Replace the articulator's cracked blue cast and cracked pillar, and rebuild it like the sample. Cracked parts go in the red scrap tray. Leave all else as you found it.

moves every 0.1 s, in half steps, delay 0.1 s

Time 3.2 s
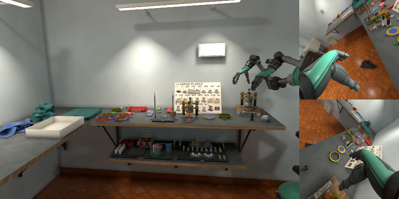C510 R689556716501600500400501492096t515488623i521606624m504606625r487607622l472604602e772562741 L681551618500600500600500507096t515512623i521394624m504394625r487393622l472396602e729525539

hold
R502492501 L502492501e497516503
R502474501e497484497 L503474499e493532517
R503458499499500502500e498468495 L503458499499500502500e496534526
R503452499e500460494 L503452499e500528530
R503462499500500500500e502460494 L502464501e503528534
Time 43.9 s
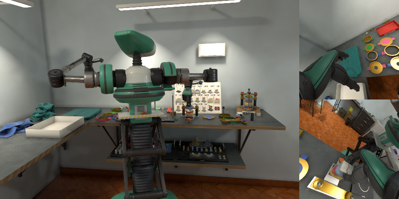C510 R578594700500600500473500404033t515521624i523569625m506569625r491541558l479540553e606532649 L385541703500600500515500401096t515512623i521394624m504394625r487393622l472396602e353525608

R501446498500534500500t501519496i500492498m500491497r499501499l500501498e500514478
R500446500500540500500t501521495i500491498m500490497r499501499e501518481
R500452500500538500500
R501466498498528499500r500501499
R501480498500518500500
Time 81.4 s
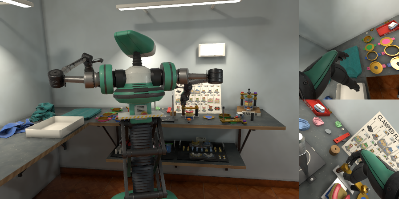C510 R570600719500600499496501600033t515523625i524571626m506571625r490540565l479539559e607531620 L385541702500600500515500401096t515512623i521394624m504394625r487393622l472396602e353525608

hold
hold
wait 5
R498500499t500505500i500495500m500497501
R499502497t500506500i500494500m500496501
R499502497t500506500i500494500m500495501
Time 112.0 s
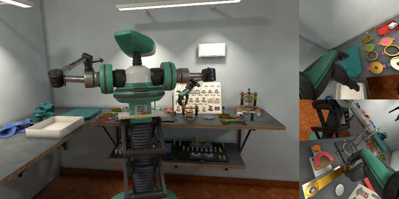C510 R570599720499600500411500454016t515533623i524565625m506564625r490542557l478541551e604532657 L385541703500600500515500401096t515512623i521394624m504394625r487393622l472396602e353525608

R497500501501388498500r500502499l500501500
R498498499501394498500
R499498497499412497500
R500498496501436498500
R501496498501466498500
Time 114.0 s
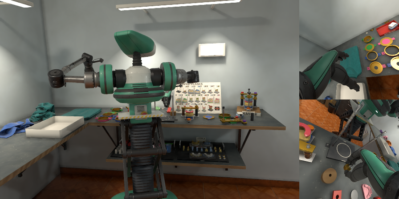C510 R535605737500600499446499416016t515533623i524565625m506564625r490543556l478542551e583537689 L385541703500600500515500401096t515512623i521394624m504394625r487393622l472396602e353525608

R427574535502534501500e454536527
R456568523502522501500e465532518
R478556511502512501500e479526509
R494536504
R498520499
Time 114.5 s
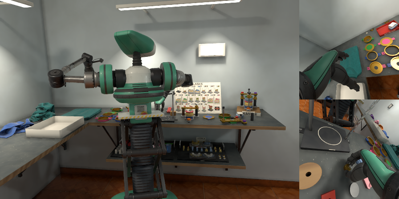C510 R522621744500600499428500430016t515533623i524565625m506564625r490543556l478542551e572545695 L385541703500600500515500401096t515512623i521394624m504394625r487393622l472396602e353525608

hold
hold
hold
Rt501509498i499495499m500495498
R500498500t500499500i500499500m500499500
R500496500i500501500m500501500
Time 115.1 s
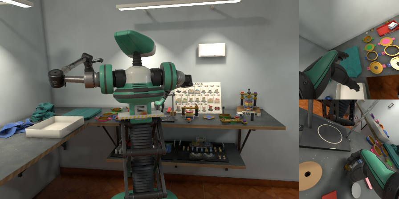C510 R522623744500600500428500430017t515532623i524565625m506564625r490543556l478542551e571546695 L385541702500600500515500401096t515512623i521394624m504394625r487393622l472396602e353525608

Rt500499500i500502500m500502500
Rt500499500i500503500m500503500
Rt500498500i500503500m500503500
R500492500t500491500i500508500m500509500r500498504l501498502
R502480501t500485500i500513500m500513500l500499503
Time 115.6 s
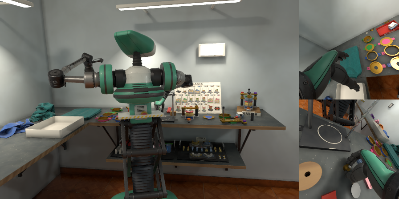C510 R522623744500600500428500430023t515529624i524568625m506567626r490543556l478542551e571546695 L385541702500600500515500401096t515512623i521394624m504394625r487393622l472396602e353525608

R503462499500502500500t500484501i500513500m501514500r500498507l501498506
R506448496500508500500i500508500r500500504l500499503
R517434490500526500500i500503500r500500504l501498503
R533424483500546500500r500500502l501499503e573460448
R551418476500570500500r500500502e594458420
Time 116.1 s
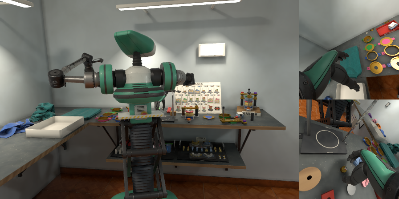C510 R523613743500600500423500436055t514512625i524582626m506582626r490541563l478540556e577542692 L385541703500600500515500401096t515512623i521394624m504394625r487393622l472396602e353525608

R562418469500586500500r500500502e599460396
R563426468499590502500l500500501e592464382
R556434469499582502500r500499501
R541452478497562501500r500499501
R527466487498542499500
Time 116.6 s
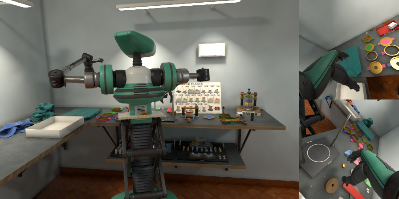C510 R537594736500600500400500499056t514511625i524582626m507583626r490541565l479539559e600532668 L385541702500600500515500401096t515512623i521394624m504394625r487393622l472396602e353526608

R513486495498522499500
R505494498
hold
hold
hold
hold
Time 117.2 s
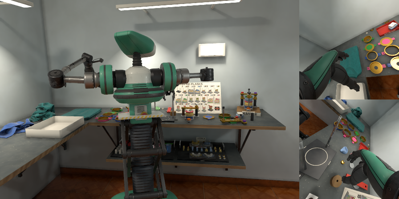C510 R541589735500600500402500519056t514511625i524582626m507583626r490540566l479539559e603531660 L385541703500600500515500401096t515512623i521394624m504394625r487393622l472396602e353526608

Re499508497
Re500516496
hold
Re499512497
Re499516497
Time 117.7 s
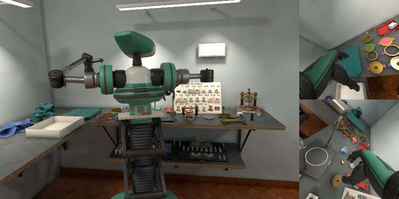C510 R541589735500600500402500518056t514511625i524582626m507583626r490540566l479539559e603534660 L385541702500600500515500401096t515512623i521394624m504394625r487393622l472396602e353526608

Re499520497
Re499522497
Re499522497
Re496526498
Re497526497
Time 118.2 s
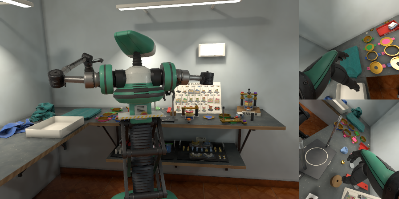C510 R541589735500600499402500518056t514511625i524582626m507583626r490540566l479539559e603538660 L385541702500600500515500401096t515512623i521394624m504394625r487393622l472396602e353525608

Re497528497
Re494536498
R502498501e490546498
Re487550499
Re483558499
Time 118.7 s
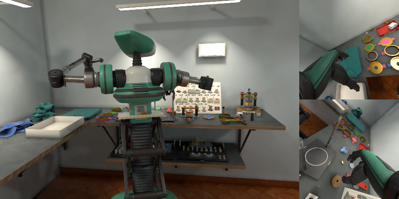C510 R541589735500600499402500518056t514511625i524582626m507583626r490540566l479539559e601547659 L385541703500600500515500401096t515512623i521394624m504394625r487393622l472396602e353525608

Re476566501
Re471566501
R500500500
Re491518501
hold
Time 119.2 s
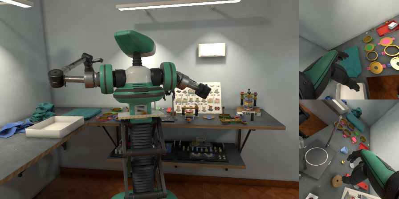C510 R541589735500600499402500518056t514511625i524582626m507583626r490540566l479539559e596561660 L385541703500600500515500401096t515512623i521394624m504394625r487393622l472396602e353525608

hold
R516500493t501498500i500502500m500502500
R531498487500502500500t501492500i500508500m500508500
R560498475500506500500t500487500i500513500m500513500
R581498466502510501500t500487500i500512500m500512500
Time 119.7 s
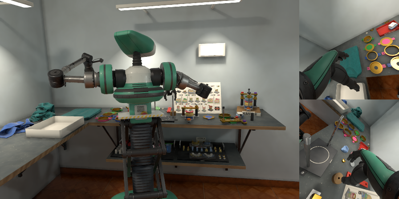C510 R545589733500600499402500519065t515507625i524587626m507587626r490540566l479539559e597560658 L385541703500600500515500401096t515512623i521394624m504394625r487393622l472396602e353525608

R597500460500524500500e516508420
R600500457500538500500e497536417
R599500459498562499500i500501500
R596498462498582499500
R584500465498600499500
